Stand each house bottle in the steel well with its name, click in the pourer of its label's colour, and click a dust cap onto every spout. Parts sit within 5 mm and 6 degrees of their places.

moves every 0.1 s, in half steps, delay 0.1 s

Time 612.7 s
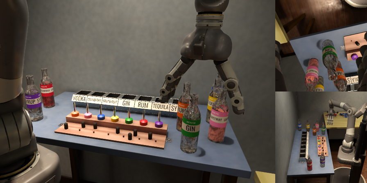C519 R542547366500600500414500551152t500408676i530590678m500590678r470590678e446476339

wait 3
Re499494498
hold
R500502500e501486497
Re501482497
Re501478497
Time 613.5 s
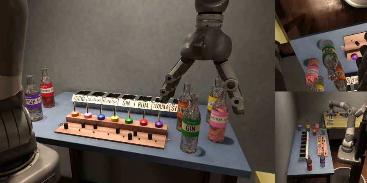C519 R542547366500600500414500552152t500408676i530590678m500590678r470590678e447475338

Re501480497
Re503478495
Re503474495
Re503472495
Re505470494
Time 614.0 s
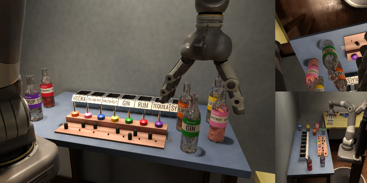C519 R542547366500600500414500552152t500408676i530590678m500590678r470590678e447468337

Re506468494
Re506468492
Re508468491
Re508466493
Re508466493
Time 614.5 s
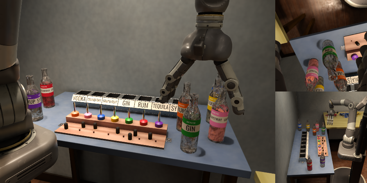C519 R542547366500600500414500552152t500408676i530590678m500590678r470590678e449460335

Re510468493
Re510468493
Re510468493
Re512468492
Re514468491
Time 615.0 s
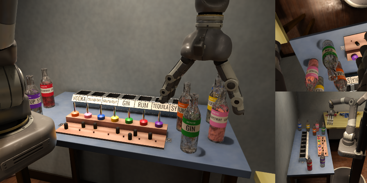C519 R542547366500600500414500552152t500408676i530590678m500590678r470590678e452451333

Re514468491
Re514468491
Re514468491
Re514470491
Re514472491
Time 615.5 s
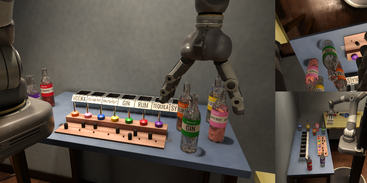C519 R542547366500600500414500552152t500408676i530590678m500590678r470590678e457442331

Re515472493
Re515472493
Re517472493
Re517472493
Re517472493
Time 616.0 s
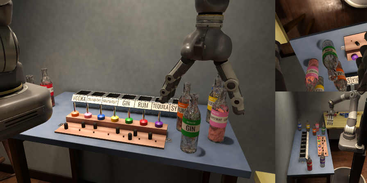C519 R542547366500600500414500552152t500408676i530590678m500590678r470590678e461434329

Re517474493
Re517474495
Re517474495
Re515476495
R500498500e513482496
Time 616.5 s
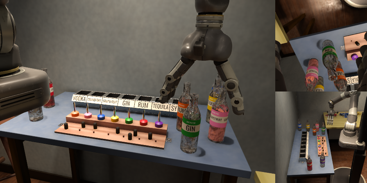C519 R542547366500600500414500552152t500408676i530590678m500590678r470590678e466427327

Re510486497
Re508486498
Re508488498
Re506490498
hold
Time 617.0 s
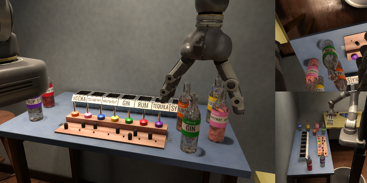C519 R542547366500600500414500552152t500408676i530590678m500590678r470590678e469423326

Re504494499
hold
hold
hold
hold
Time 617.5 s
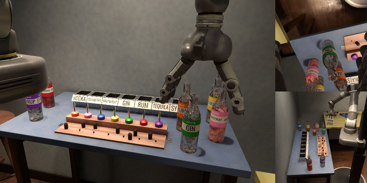C519 R542547366500600500414500552152t500408676i530590678m500590678r470590678e470422326

R503494516500504500500t500504500i500496500m500496500r500496500
R510490537500508500500t500512500i500488500m500488500r500488500
R515488560500514500500
R518486578500518500500t500510499i500490499m500490499r500490499
R516490585500520500500t500508499i500490499m500490499r500490499
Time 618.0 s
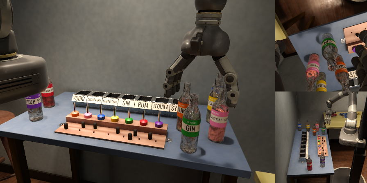C519 R544545376500600500419500558137t500418677i530579679m500579679r470579679e473422330

R514494584500518500500t500507500i500489500m500489500r500489500
R509496568500514500500t500506500i500488500m500488500r500488500
R506498546500510500500t500507500i500488500m500488500r500488500
R503500522t500507500i500488500m500488500r500488500
Rt500508499i500488500m500488500r500488500
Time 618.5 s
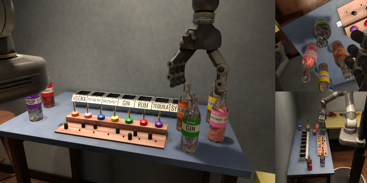C519 R547544394500600500428500569110t500428676i530562678m500562678r470562678e480425341

Rt500509499i500488500m500488500r500488500
Rt500510499i500495500m500495500r500495500
Rt500510500i500496500m500496500r500496500
Rt500511500i500498500m500498500r500498500
Rt500500501i500499500m500499500r500499500
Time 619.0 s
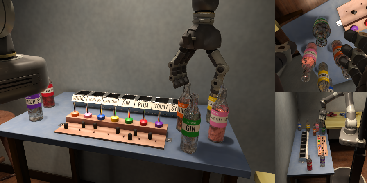C519 R547544394500600500428500569086t500440676i530550678m500550678r470550678e480425342

Rt500506500i500495500m500495500r500495500
Rt500501500i500499500m500499500r500499500
Rt500504500
Rt500505500
R500510500t500512499i500495499m500495499r500495499
R500532500t500503500i500499500m500499500r500499500e515514495
R500560500i500501500m500501500r500501500e528528495
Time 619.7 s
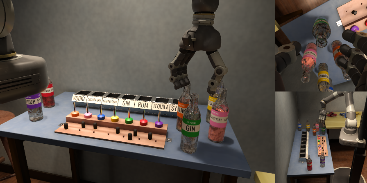C519 R547546394500600500427500569072t500451676i530546678m500546678r470546678e480425342

R500586500e537540499
R500594500e541544504
R501588502e537542505
R500570500
R499548498
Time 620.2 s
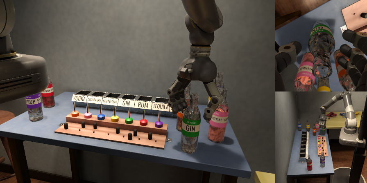C519 R547569394499600500428499569075t500450676i530548678m500548678r470548678e490436342

R500524500
R500508500
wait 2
Rt500508500i500492500m500492500r500492500
Rt500512500i500488500m500488500r500488500
Rt500512500i500488500m500488500r500488500
